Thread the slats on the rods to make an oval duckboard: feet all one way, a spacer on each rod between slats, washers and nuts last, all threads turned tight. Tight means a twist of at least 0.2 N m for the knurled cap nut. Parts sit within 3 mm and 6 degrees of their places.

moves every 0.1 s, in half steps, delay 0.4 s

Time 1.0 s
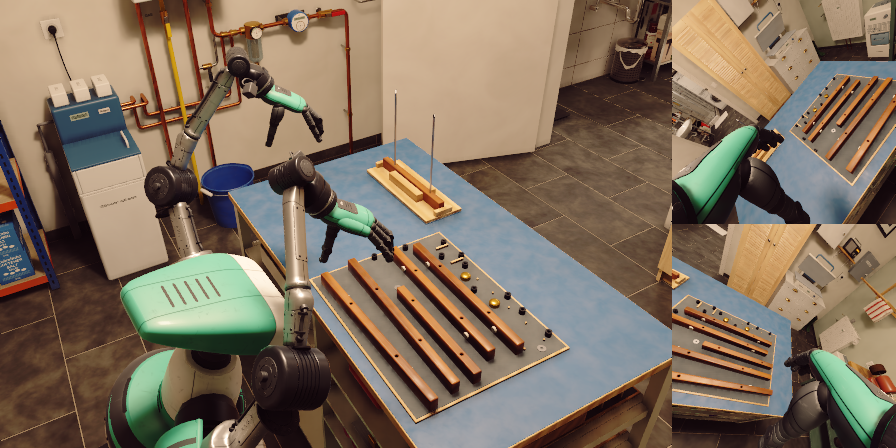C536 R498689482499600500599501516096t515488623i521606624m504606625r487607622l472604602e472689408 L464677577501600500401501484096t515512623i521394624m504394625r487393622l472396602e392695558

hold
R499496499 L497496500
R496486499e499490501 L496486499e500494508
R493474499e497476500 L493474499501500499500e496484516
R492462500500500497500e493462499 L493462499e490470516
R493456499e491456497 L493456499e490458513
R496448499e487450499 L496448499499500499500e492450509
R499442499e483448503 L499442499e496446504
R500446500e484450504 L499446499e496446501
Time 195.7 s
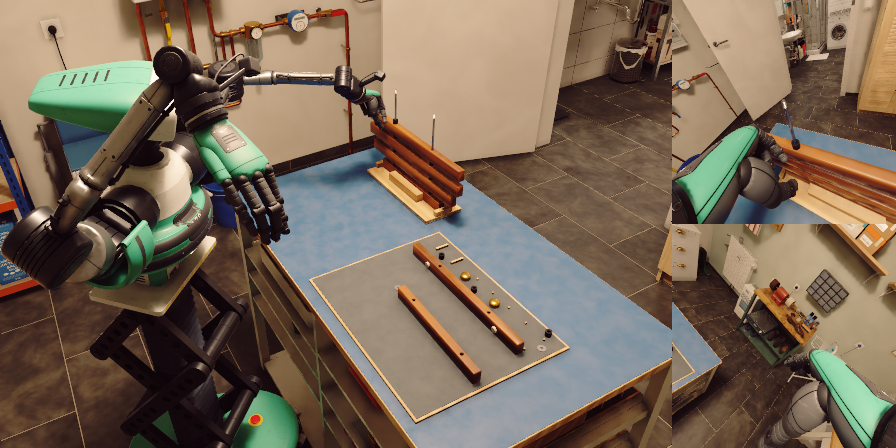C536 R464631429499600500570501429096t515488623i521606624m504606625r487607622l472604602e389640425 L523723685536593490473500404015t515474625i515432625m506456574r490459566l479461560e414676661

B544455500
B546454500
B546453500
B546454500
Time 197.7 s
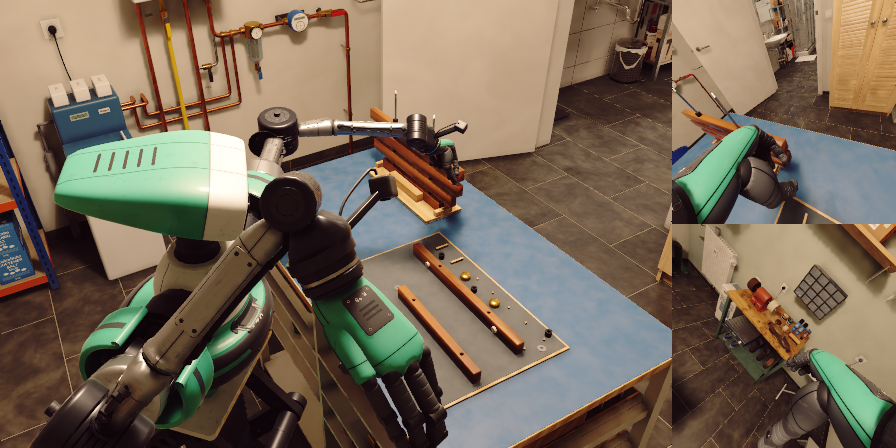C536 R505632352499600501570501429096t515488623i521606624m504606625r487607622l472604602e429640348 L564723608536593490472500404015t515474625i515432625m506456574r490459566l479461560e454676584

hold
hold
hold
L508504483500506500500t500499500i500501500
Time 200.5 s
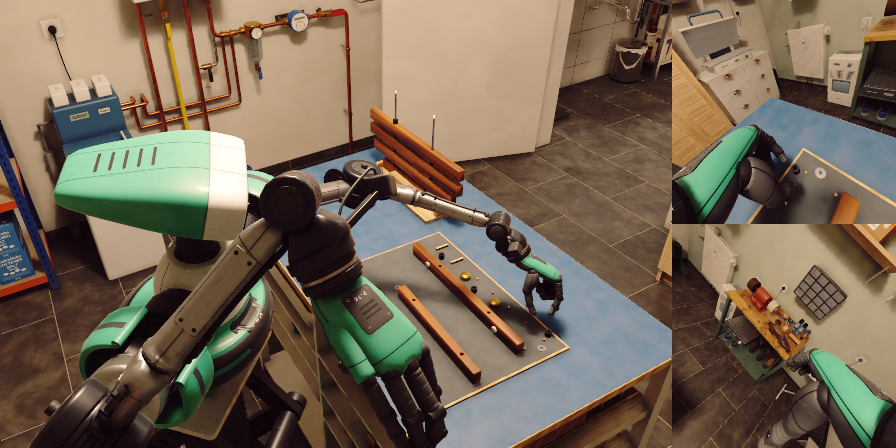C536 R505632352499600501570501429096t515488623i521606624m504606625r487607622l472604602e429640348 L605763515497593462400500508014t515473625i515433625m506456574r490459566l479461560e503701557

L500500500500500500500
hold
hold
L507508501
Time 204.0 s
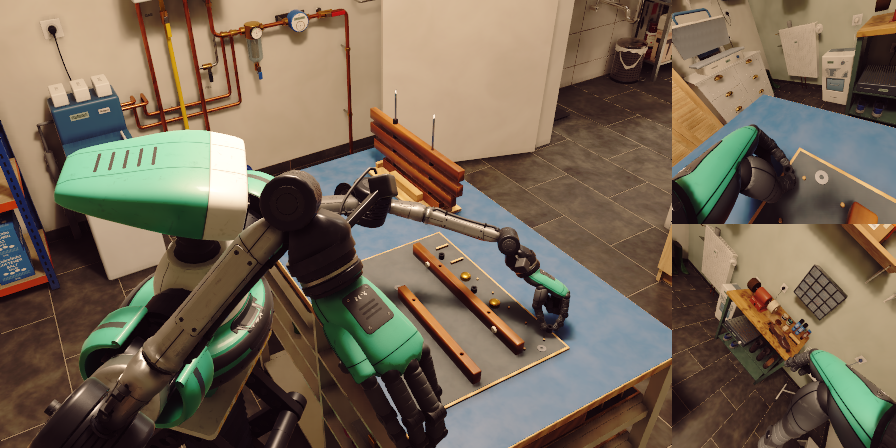C536 R505632352499600501570501429096t515488623i521606624m504606625r487607622l472604602e429640348 L609767515497593463400500509003t516466624i515440626m507456565r490459558l479460553e506704552

L454446589499468501500
L451448595500466500500
L451448595499466501500
L451448595499464501500
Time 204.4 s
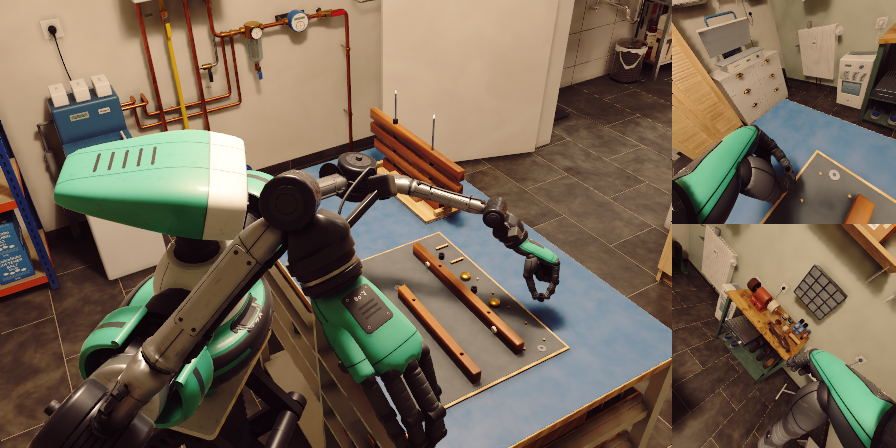C536 R505632352499600501570501429096t515488623i521606624m504606625r487607622l472604602e429640348 L603751528504593463400500492003t516466624i515440626m507456565r490458557l478459552e496694566

L453448597500464503500
L454448595501464501500
L454448595500466500500
L454448595500466500500
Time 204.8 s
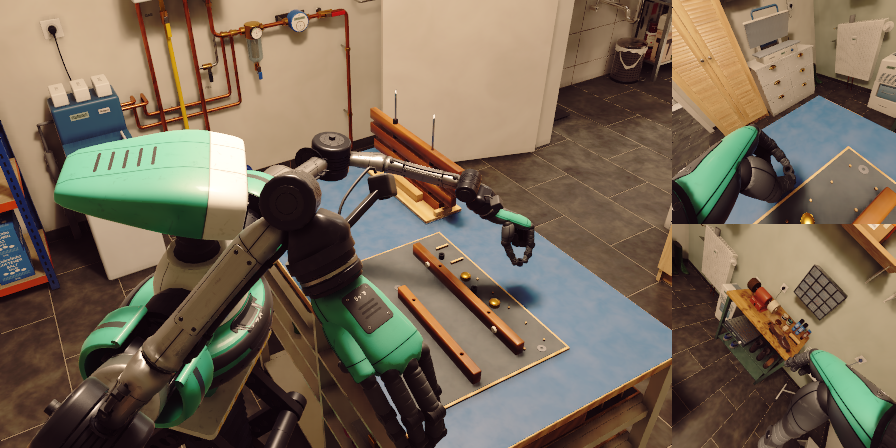C536 R505632352499600501570501429096t515488623i521606624m504606625r487607622l472604602e429640348 L593741548513593465406500467003t516466624i515440626m507456565r490458557l478459552e481687577

L454448595499464501500
L454450595500464503500
L454450595501464501500e452492509
L454448595501466501500e458494506
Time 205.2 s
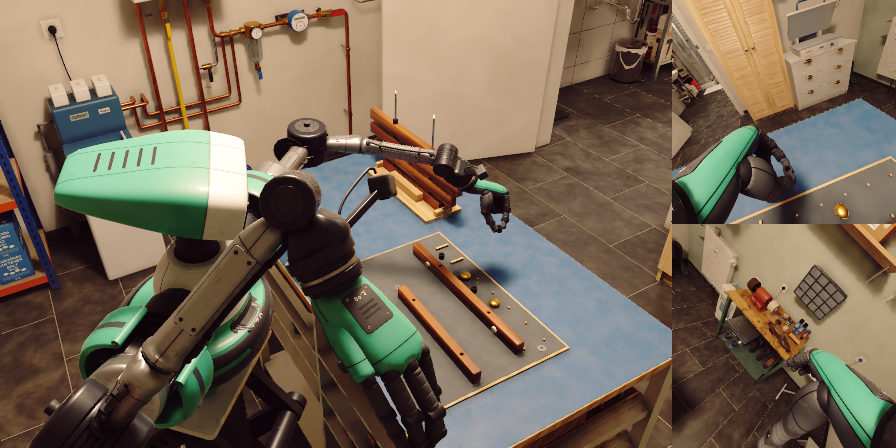C536 R505632352499600501570501429096t515488623i521606624m504606625r487607622l472604602e429640348 L583730567522593469417501444003t516466624i515440626m507456565r490458557l478459552e468681582

L454448595500464500500t500492498r500499500
L454450595501464501500
L455446597500464500500
L454448595500464500500
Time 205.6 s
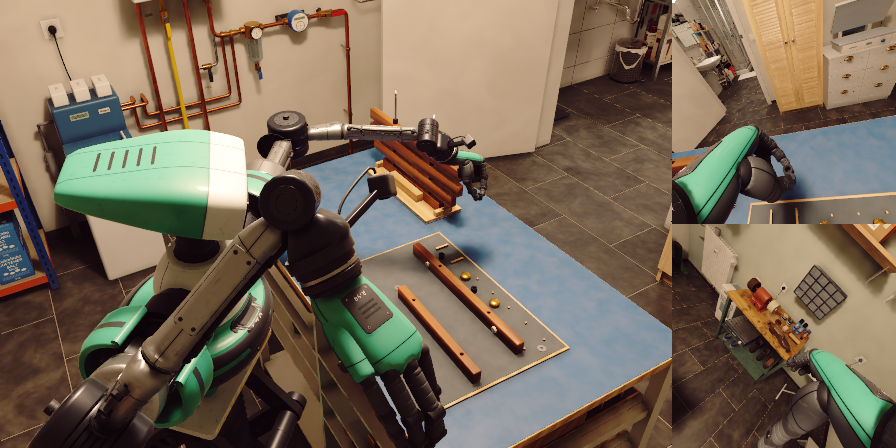C536 R505632352499600501570501429096t515488623i521606624m504606625r487607622l472604602e429640348 L574719587528593476434500425003t516466624i515440626m507456565r490458557l478459552e458678584

L454450595500464500500
L454448595501464501500
L455448597501464501500
L460452595501464501500
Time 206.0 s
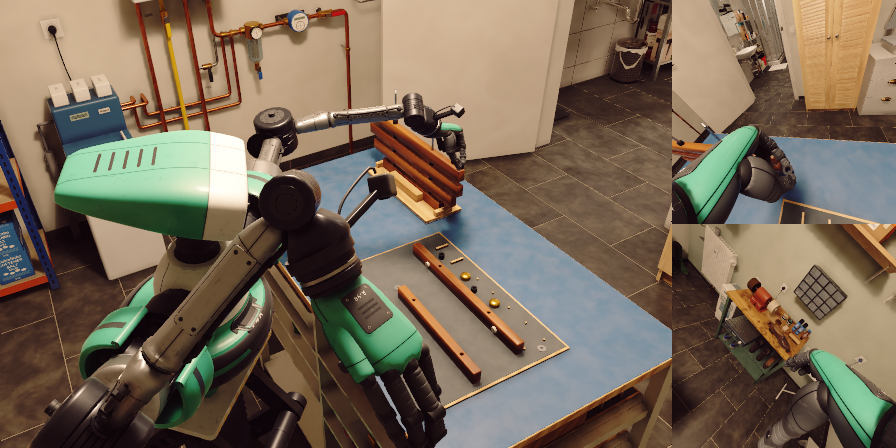C536 R505632352499600501570501429096t515488623i521606624m504606625r487607622l472604602e429640348 L564708607534593483456500410003t515466625i516440626m507456565r490457557l478459552e452676584

L465456595501464501500
L477464598500464500500
L488474598501466499500
L499490589503468500500
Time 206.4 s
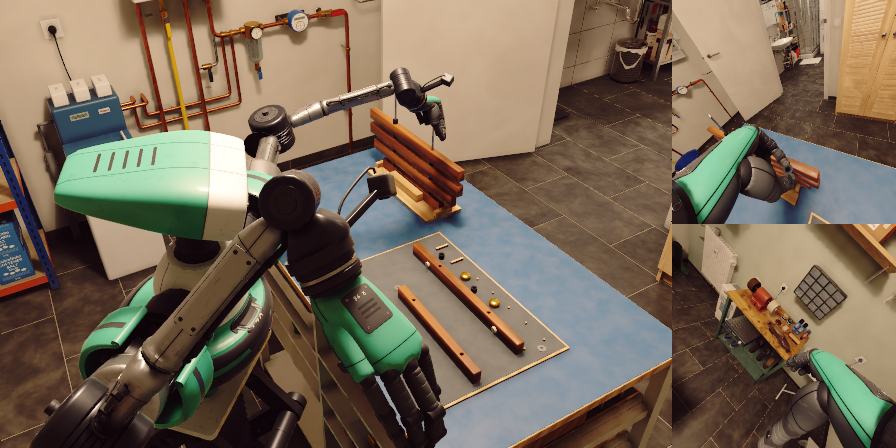C536 R505632352499600501570501429096t515488623i521606624m504606625r487607622l472604602e429640348 L554698627536593493480500402003t515466625i516440626m507456565r490457557l478459552e452675584

L508502575503472500500
L507514547503484500500
L506516520503492500500
L501510504
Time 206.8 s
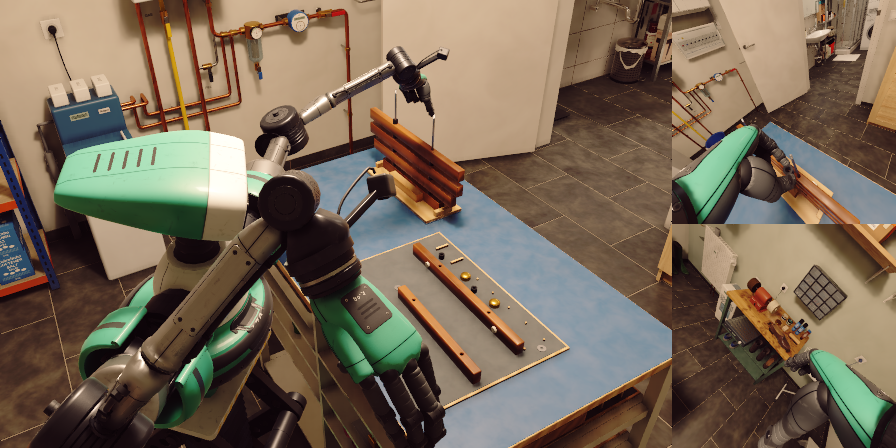C536 R505632352499600501570501429096t515488623i521606624m504606625r487607622l472604602e429640348 L550692647537593501504499400003t515466625i516440626m507456565r490457557l478459552e462676583

hold
L500500500
hold
hold
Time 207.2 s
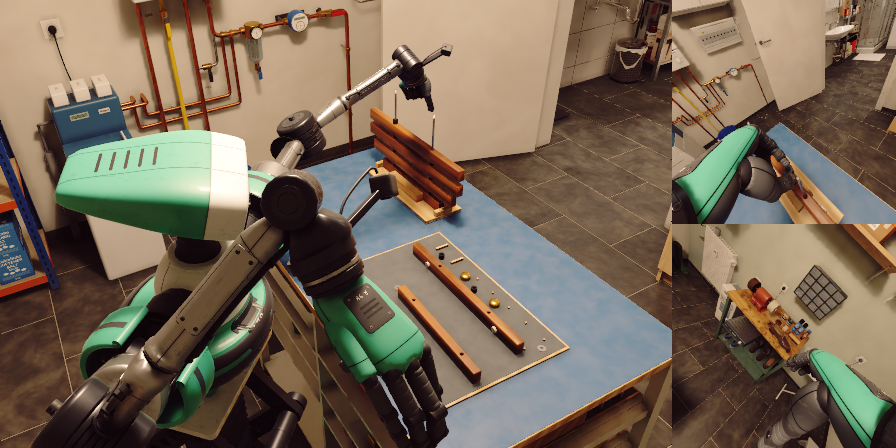C536 R505632352499600501570501429096t515488623i521606624m504606625r487607622l472604602e429640348 L551695653537593505512500401003t515466625i516440626m507456565r490457557l478459552e468678582

hold
L506498494
L508496489
L511496486
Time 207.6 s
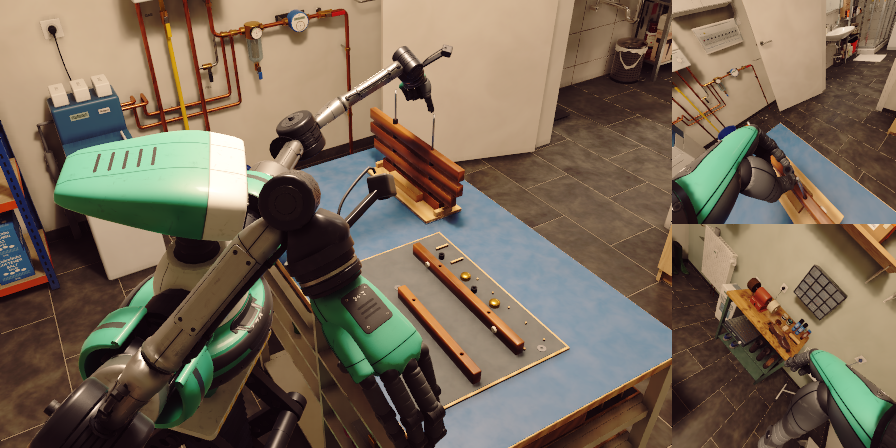C536 R505632352499600501570501429096t515488623i521606624m504606625r487607622l472604602e429640348 L551695654537593505512500401003t515466625i516440626m507456565r490457557l478459552e468678582

L513498487
L508504494
L503512500
L499522501
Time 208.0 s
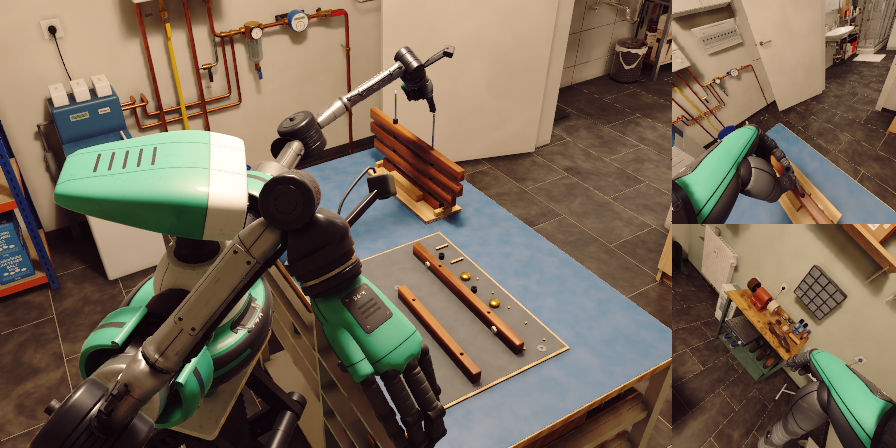C536 R505632352499600501570501429096t515488623i521606624m504606625r487607622l472604602e429640348 L553695652537593505512500401003t515466625i516440626m507456565r490457557l478459552e469678582

L499534501
L500564500
L501592499497502500500
L500606500
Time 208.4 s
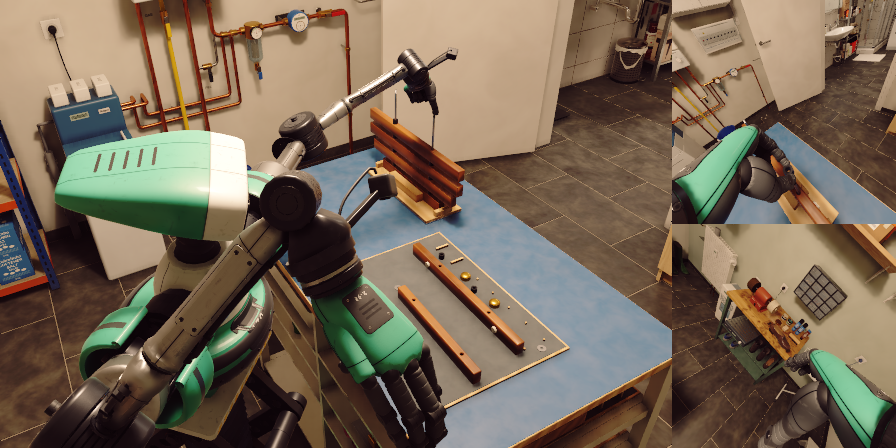C536 R505632352499600501570501429096t515488623i521606624m504606625r487607622l472604602e429640348 L554697651537593505512501401003t515466625i516440626m507456565r490457557l478459552e469678582

L499600499
L499572499
L499542499
L499518499
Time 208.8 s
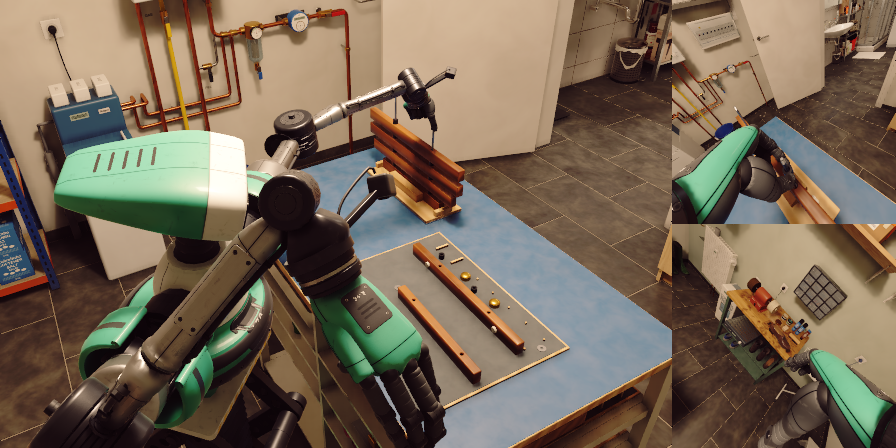C536 R505632352499600501570501429096t515488623i521606624m504606625r487607622l472604602e429640348 L554714652537593505512500401003t515466625i516440626m507456565r490457557l478459552e465677583

hold
hold
hold
L503500500t500494498i501507498
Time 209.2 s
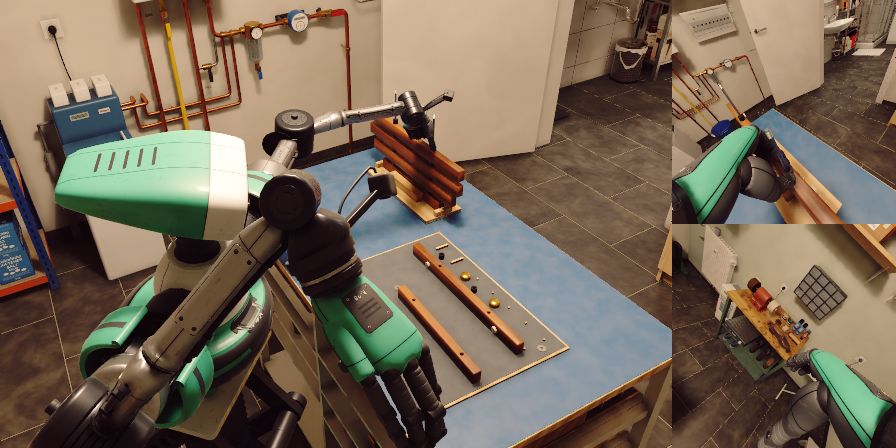C536 R505632352499600501570501429096t515488623i521606624m504606625r487607622l472604602e429640348 L554724652537593505512500401003t515466625i516440626m507456565r490457557l478459552e464678583

Lt500498499i500502499
Lt500501500i500499500
Lt500501500i500499500
Lt500502500i500498500
Lt500503500i500498500
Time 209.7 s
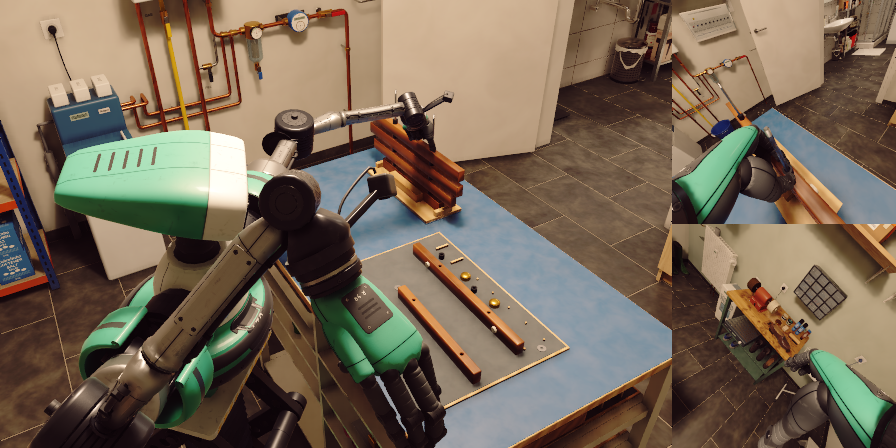C536 R505632352499600501570501429096t515488623i521606624m504606625r487607622l472604602e429640348 L554724652537593505512500401003t515466624i515440626m507456565r490457557l478459552e464678583

Lt500506500i499495500m500500502r500501501l500500501
Lt500508500i499495500m500499504r500502504
Lt500507500m500500504r500501504l501503503
Lt500505500m500500504r500501503l501502505
L497500500t500501500r500500502
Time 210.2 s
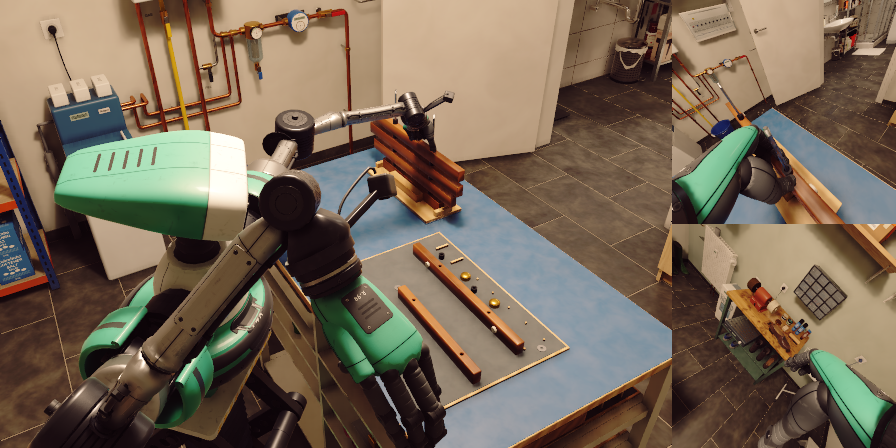C536 R505632352499600501570501429096t515488623i521606624m504606625r487607622l472604602e429640348 L554724651537593505512500401007t515468624i515437626m507456565r490457557l478459552e464678583

L489496500t500498500r500500502
L477490497499500501500m499500502r500500502l500500502
L470474496r500500502
L467460496m500500502r500500502l500500502e465490505
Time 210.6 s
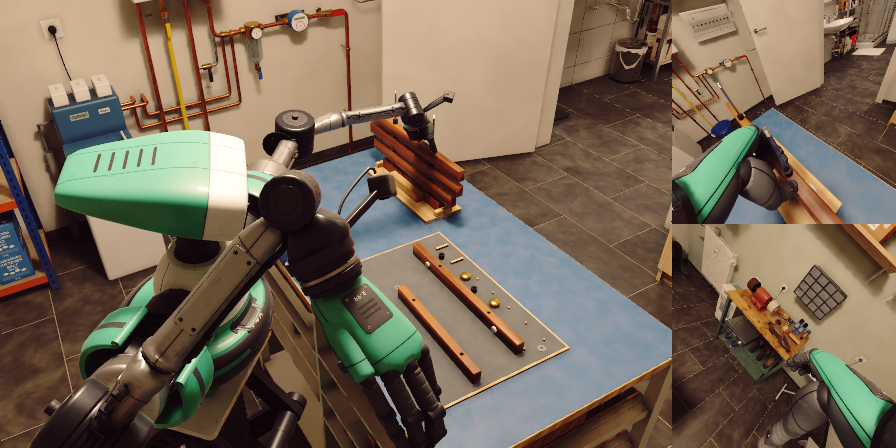C536 R505632352499600501570501429096t515488623i521606624m504606625r487607622l472604602e429640348 L554724651537593505512500401017t515476624i515432626m507456570r490459562l479461556e464678583

L477458497m500500502r500500502
L490466499
L497482500m500500502
hold
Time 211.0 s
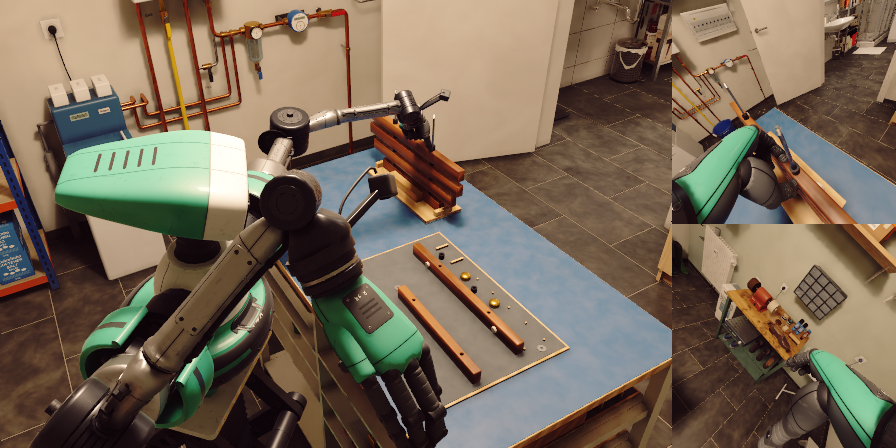C536 R505632352499600501570501429096t515488623i521606624m504606625r487607622l472604602e429640348 L550721651537593504512500401015t515474624i515432626m506456572r490459564l479461559e458675584

hold
L500498500
hold
Lt500504501i500495501m500500504r500501501
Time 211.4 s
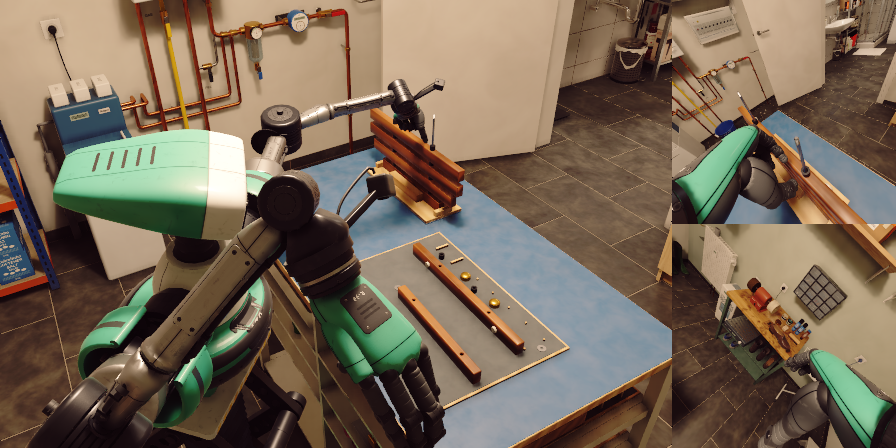C536 R505632352499600501570501429096t515488623i521606624m504606625r487607622l472604602e429640348 L547715651537593504512500401015t515474624i515432626m506456574r490459566l479461560e457675584

Lt500515502i500482501m499499519r500503512l501501504
Lt500528501i502474501m497478542r498492538l501500525
Lt500530499i503471498m496446545r496454553l497476545
Lt500524497i503480497m497447529r496435541l492442539
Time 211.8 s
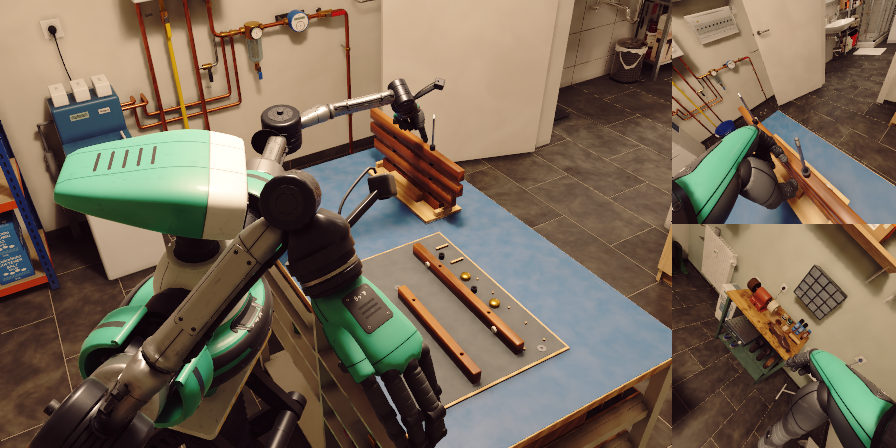C536 R505632352499600501570501429096t515488623i521606624m504606625r487607622l472604602e429640348 L547715651537593504512500401015t515474624i515432626m506456574r490459566l479461560e457675584

Li505490497m501465508r499445516l492438516
Li504496499m502482500l496463498
Lr501491498l500488495
Ll500494497
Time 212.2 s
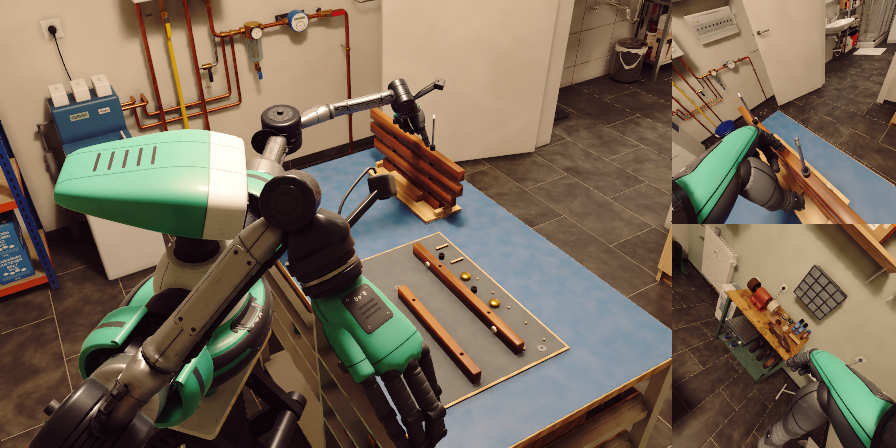C536 R505632352499600501570501429096t515488623i521606624m504606625r487607622l472604602e429640348 L547715651537593504512500401078t515504625i517401626m503421624r487436617l478451599e457675584

Ll500495497
L499498499t500493502i500503501m500503500r500502500l500504502
L493492493500502500500t500487501i500508501m500508499r500508500l500510505
L486484486500504500500t500485501i500511501m500511500r500511500l500510505
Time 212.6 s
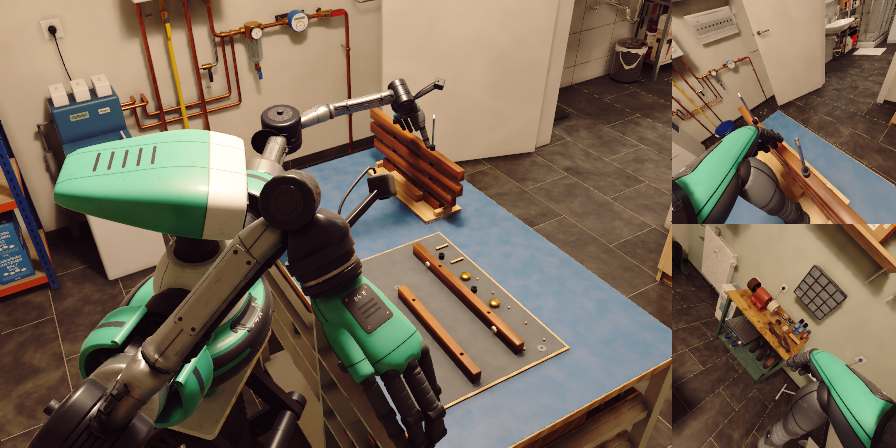C536 R505632352499600501570501429096t515488623i521606624m504606625r487607622l472604602e429640348 L547715651537593504512500401096t515512623i521394624m504394626r487395622l472401605e457675584

L474474475501510501500t500489500i500512500m500511500r500511500l500511503
L470468465501518501500t500490500i500511500m500512500r500511500l501512501
L476476459500526503500t500487500i500511500m500512500r500511500l500510500
L488488458500532503500t500487500i500512500m500512500r500511500
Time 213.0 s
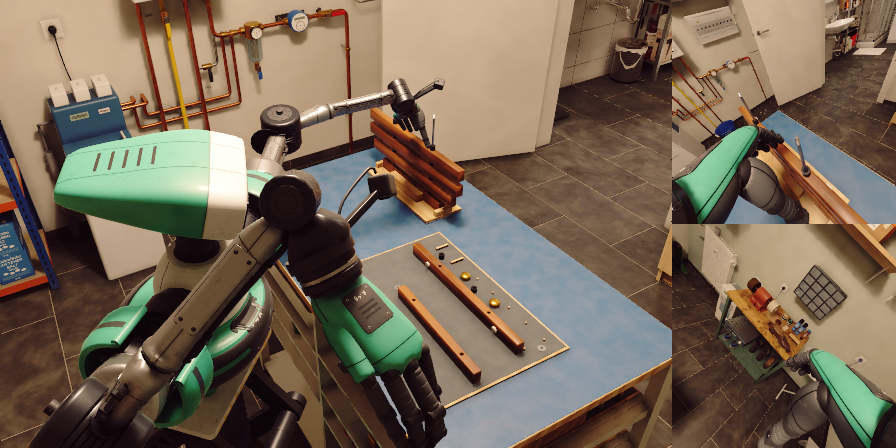C536 R505632352499600501570501429096t515488623i521606624m504606625r487607622l472604602e429640348 L546714650536593504511500401088t515503625i521401626m504399625r487399622l472406607e454674584

L497500458500536503500t500489500i500511500m500512500r500511500
L503504458500538503500t500497500l500499500
L505506455499540504500t500497500i500502500m500501500r500507500l500502500
L505506455499540504500t500501500i500502500m500502500r500502500l500502500
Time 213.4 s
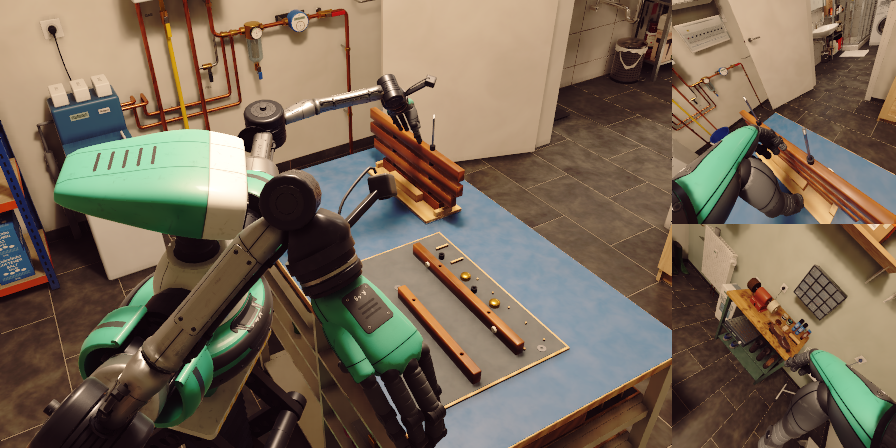C536 R505632352499600501570501429096t515488623i521606624m504606625r487607622l472604602e429640348 L541709642535594500497501400058t515488625i521415626m504414625r487414622l473421610e444670583

L504508456500540503500t500499500r500504500l500504500
L505506458501540501500t500492498i500506499m500504499
L505506458501540501500t500497500i500503500m500503500
L505506455500540503500t500494499i500503500
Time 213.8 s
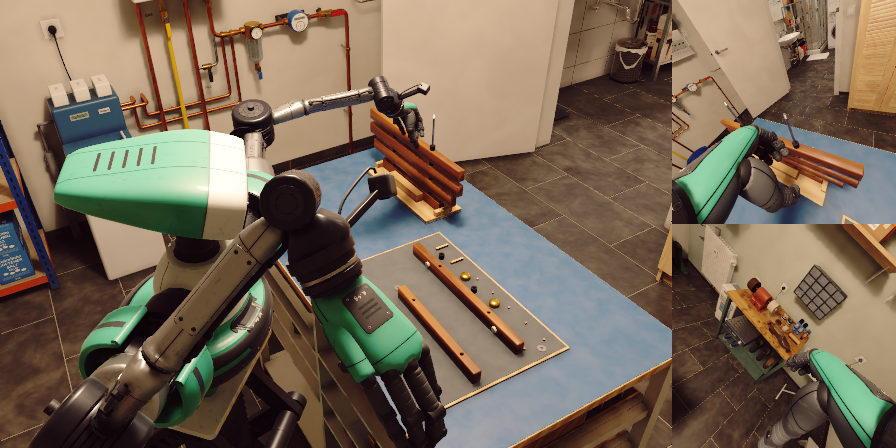C536 R505632352499600501570501429096t515488623i521606624m504606625r487607622l472604602e429640348 L542710633531594490470500405043t515481625i521424626m504423625r487424622l472422609e439671583

L504508456501540504500t500502500i500499500
L504508456503540503500t500502500
L504506456503538503500i500499500
L507506456501538501500e503520503
